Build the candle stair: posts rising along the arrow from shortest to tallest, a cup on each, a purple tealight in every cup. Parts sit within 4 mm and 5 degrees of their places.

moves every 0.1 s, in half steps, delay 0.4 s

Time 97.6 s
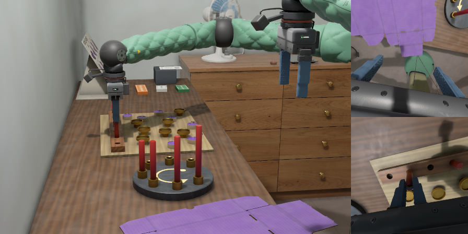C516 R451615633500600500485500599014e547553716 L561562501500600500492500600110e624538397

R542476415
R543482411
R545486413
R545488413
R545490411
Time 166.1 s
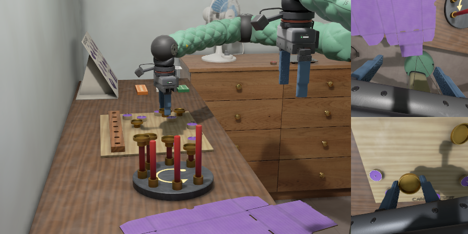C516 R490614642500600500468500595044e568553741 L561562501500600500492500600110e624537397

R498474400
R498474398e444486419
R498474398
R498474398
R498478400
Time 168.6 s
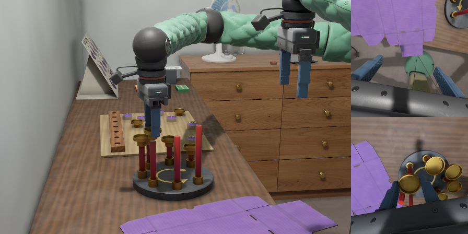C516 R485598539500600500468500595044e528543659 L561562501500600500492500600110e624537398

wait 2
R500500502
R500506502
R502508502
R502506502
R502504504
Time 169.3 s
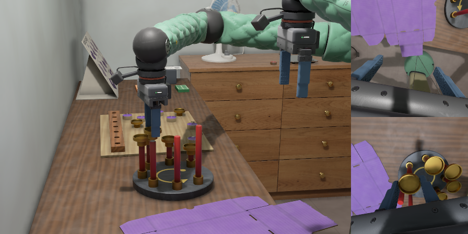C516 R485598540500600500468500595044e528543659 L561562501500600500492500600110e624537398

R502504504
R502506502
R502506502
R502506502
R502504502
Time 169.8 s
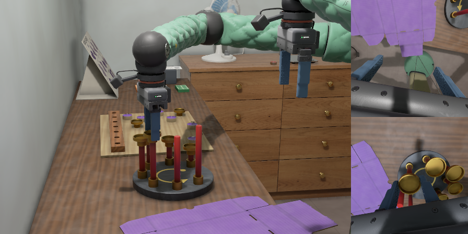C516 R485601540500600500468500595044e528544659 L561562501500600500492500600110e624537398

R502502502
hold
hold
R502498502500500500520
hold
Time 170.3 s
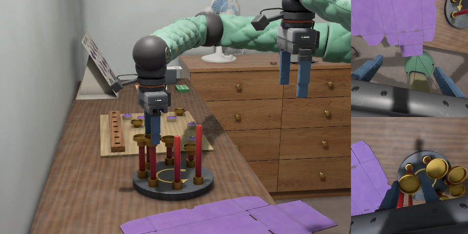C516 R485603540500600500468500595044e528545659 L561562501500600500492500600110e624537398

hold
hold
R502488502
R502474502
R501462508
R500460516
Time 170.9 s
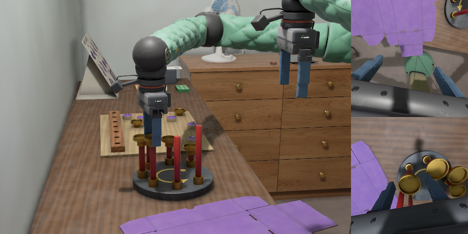C516 R485603540500600500468500595064e528545659 L561562501500600500492500600110e624537398

R496468539500502500500
R491484569
R487498594500502500500
R486506604500504500500
R488508602500504500500
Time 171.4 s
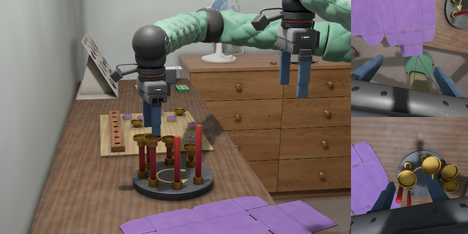C516 R484596544500600500469500595064e529542663 L561562501500600500492500600110e624537398

R488510600500504500500e519510570
R486512602500504500500
R486512602500504500500
R487516606
R486516604500504498500
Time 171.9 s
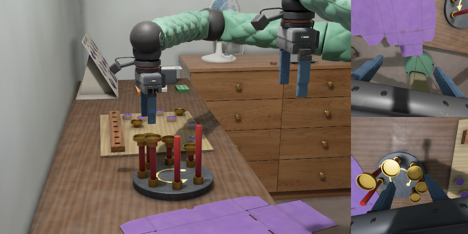C516 R480598571500600500472500596064e534543686 L561562501500600500492500600110e624537397

R486516602e526516558
R486516602502504500500e528514555
R486518602502504502500e530512553
R486520604500504500500
R486518600500504500500
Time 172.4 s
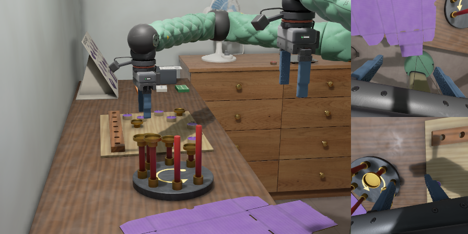C516 R476603599500600499475501597064e543547707 L561562501500600500492500600110e624537397

R486520602500504500500
R486522604500504500500
R486522600500504500500e528514537
R486522600e528514535
R486522602500504500500e528516533
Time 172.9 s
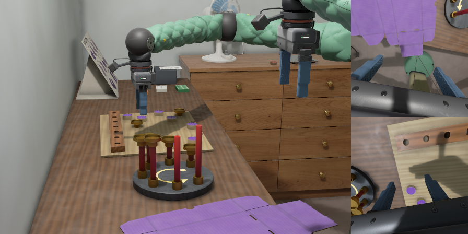C516 R471609627500600500479500598064e553550724 L561562501500600500492500600110e624538397

R486524602e527512531
R488528600500504502500
R488528596500504502500
R489536594502504500500
R489528571
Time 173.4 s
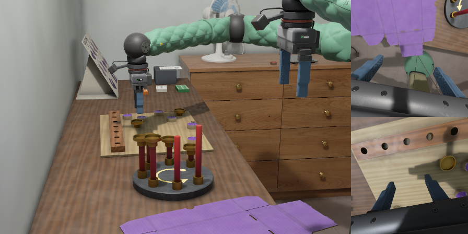C516 R467616655501600499482501598064e564554737 L561562501500600500492500600110e624538397

R493524549500502500500
R498516524
hold
R502498500
hold
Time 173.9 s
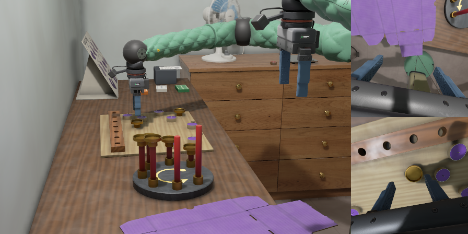C516 R464625676500600500485500599064e571558744 L561561502500600500492500600110e624538397

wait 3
R504496498
hold
R502496498
hold
hold
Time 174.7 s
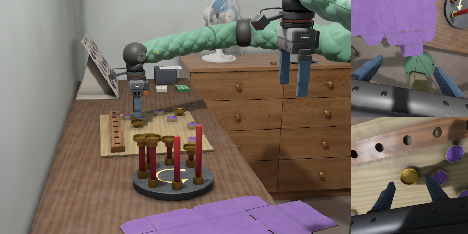C516 R464626677500600500485500599064e571558744 L561562502500600500492500600110e624538397

R502506500
R502518500
R502526500
R502530500
R502526500
R502518500
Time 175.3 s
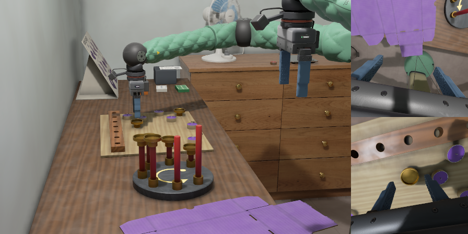C516 R464627677500600500485500599064e571559744 L561562502500600500492500600110e624538397

R502508500
hold
hold
R502498500500500500472
hold
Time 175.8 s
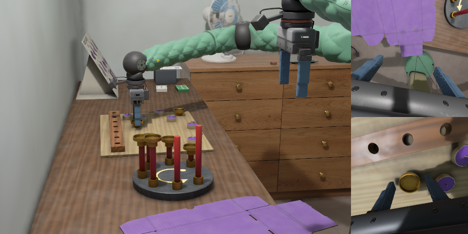C516 R464634677500600500485500599064e571561744 L561562502500600500492500600110e624538397

hold
R502496500
R502488500
R502474500
R507464485500500500490e487482489
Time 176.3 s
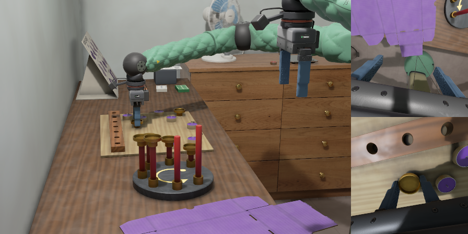C516 R464634677500600500485500599044e571562744 L561562502500600500492500600110e624538397

R512458463e480482484
R518454438
R522454415
R525458405
R528460401
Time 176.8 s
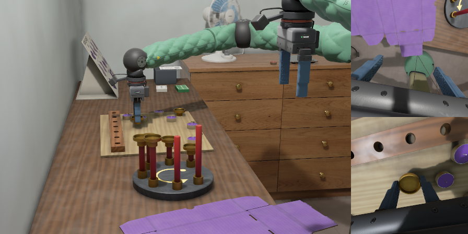C516 R465628673500600500485500599044e570558743 L561561502500600500492500600110e624538397

R528462401500500500500e457486454
R529464405e459482454
R528464403
R528468401
R526466401
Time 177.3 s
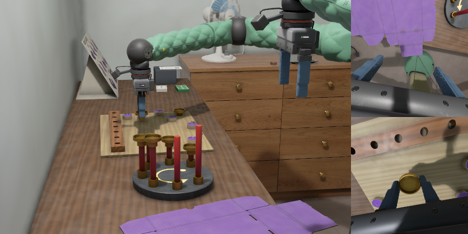C516 R471618648500600500485500599044e562554736 L561562501500600500492500600110e624537397

R528466401
R528468401
R530470398e455484430
R528470403
R528470401
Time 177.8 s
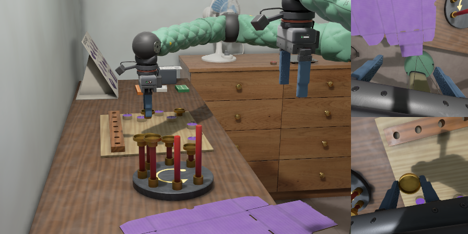C516 R478609620500600500485500599044e552550723 L561562501500600500492500600110e624538397

R526474403
R526472403
R528470401e463486417
R530472402e467482417
R530474400
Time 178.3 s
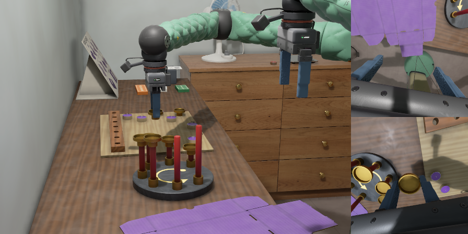C516 R486601589500600500485500599044e542546705 L561562501500600500492500600110e624537397

R530476398
R528476401
R528480403
R528482403
R527486407
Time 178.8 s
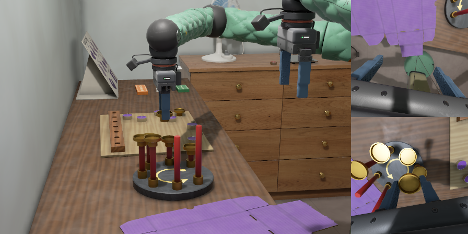C516 R493595563500600500485500599044e533541683 L561562501500600500492500600110e624537397

R523496427
R514508458e493504450
R507512485e495510472
Re496510484
R502498502
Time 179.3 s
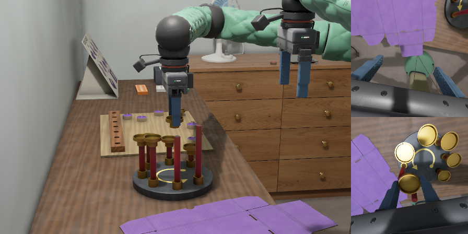C516 R500592538500600500485500599044e529539661 L561562501500600500492500600110e624537398

hold
hold
hold
hold
R501496506
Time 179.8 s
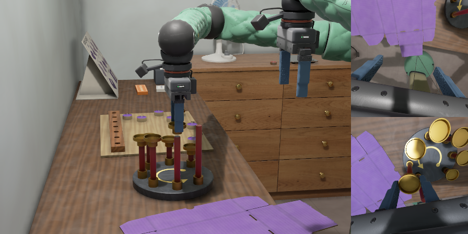C516 R500594535500600500485500599044e528539659 L561562501500600500492500600110e624537398

hold
hold
hold
R502498502
R502502502
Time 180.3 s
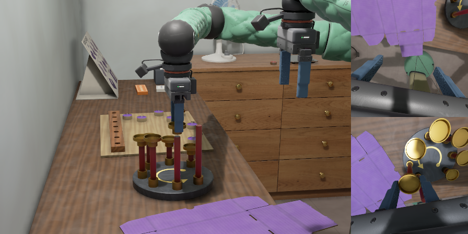C516 R500594535500600500485500599044e529539659 L561562501500600500492500600110e624537398

R502506504
R502506504
R502506502
R502506502
R502506502
R502506502
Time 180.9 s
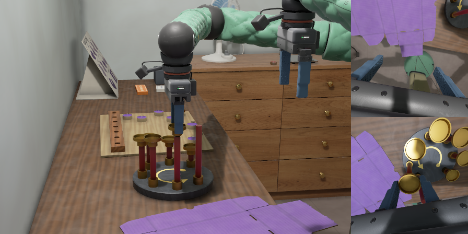C516 R500595536500600500485500599044e528540659 L561562501500600500492500600110e624537398

R502506502
R502506504
R502506504
R502502502
hold
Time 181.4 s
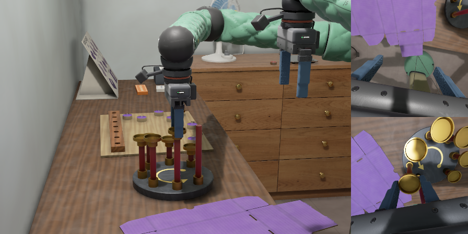C516 R500598535500600500485500599044e528541659 L561562501500600500492500600110e624537398

R502498502
hold
R502498502500500500520
hold
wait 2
R502494504
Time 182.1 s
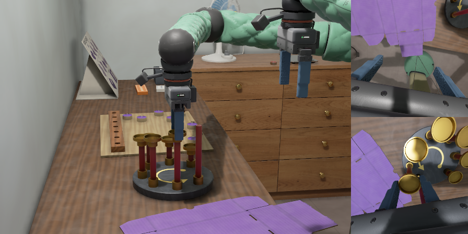C516 R500599535500600500485500599044e528542659 L561562501500600500492500600110e624537398

R502480504
R502466504
R503462514
R503464530
R502476560
R503492588
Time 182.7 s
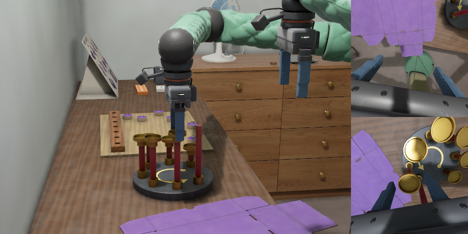C516 R500597536500600500485500599064e528540659 L561562501500600500492500600110e624537398

R503502606
R503506606e521508586
R503510606
R503510604
R503512606
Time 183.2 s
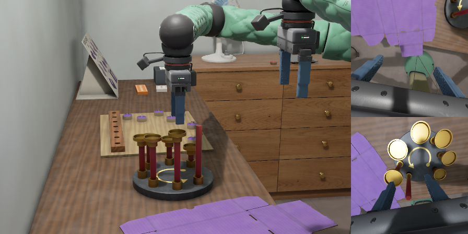C516 R500591551500600500485500599064e532539677 L561562501500600500492500600110e624537398

R503510606
R503512608
R505514606e540516576
R503516608e546510580
R503514606
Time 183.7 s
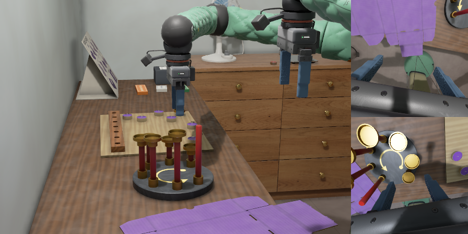C516 R501595580500600500485500599064e541542703 L561562501500600500492500600110e624537397

R505514606
R503516606
R503518608
R503518606e554516561
R503516606e558512560
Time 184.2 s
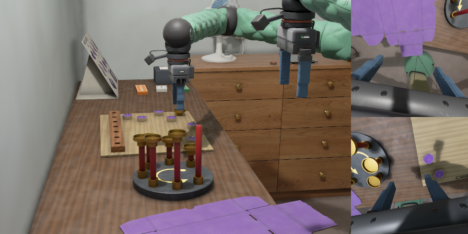C516 R501599609500600500485500599064e556546727 L561562501500600500492500600110e624537397

R503516608e560516558
R505518604e557514550
R505520604
R502520602
R503518606
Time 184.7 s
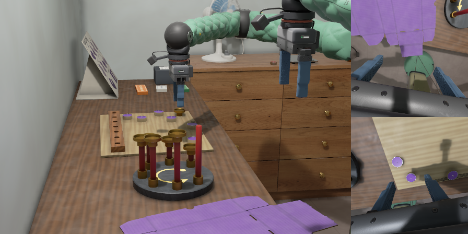C516 R502605639500600500485500599064e574550746 L561562501500600500492500600110e624537397

R504520602
R503522604e556510535
R503522604e553508531
R502522602e551506527
R502524602
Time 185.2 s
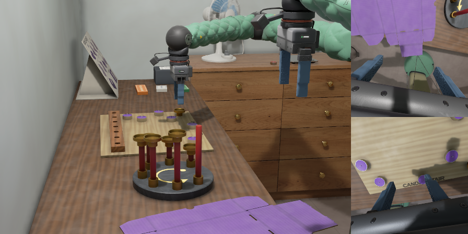C516 R502611668500600500485500599064e592554760 L561561502500600500492500600110e624538397

R502524602
R504526596
R503528588
R502524562
R504520536
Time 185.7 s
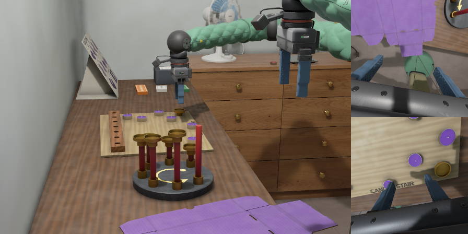C516 R503619700500600500485500599064e609557768 L561561502500600500492500600110e624538397

R504510516
hold
hold
hold
hold
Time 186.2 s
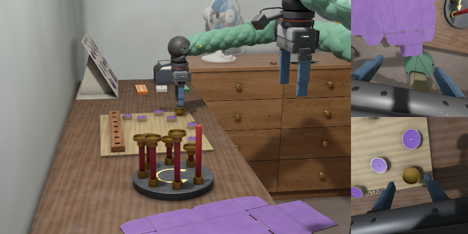C516 R503626715500600500485500599064e616559771 L561561502500600500492500600110e624538397

hold
R502496496
R501496494
hold
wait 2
R502506500
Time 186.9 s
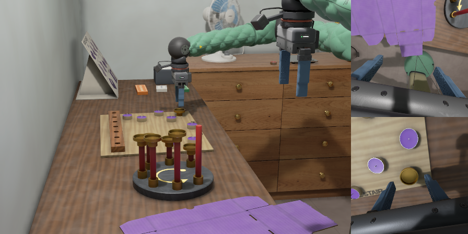C516 R503626715500600500485500599064e616559771 L561561502500600500492500600110e624538397

R502516500
R502524498
R502528498
R502526498
R502518498
hold
